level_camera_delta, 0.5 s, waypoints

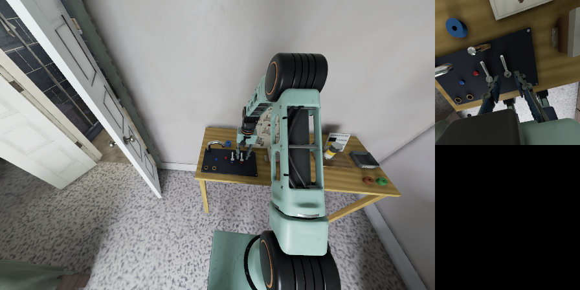R 146 670 516, -1 100 -7, 99 0 -12, 38. Base. Camera 739, 0 75 67, 100 0 0

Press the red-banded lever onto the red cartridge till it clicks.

R501507499500498500500
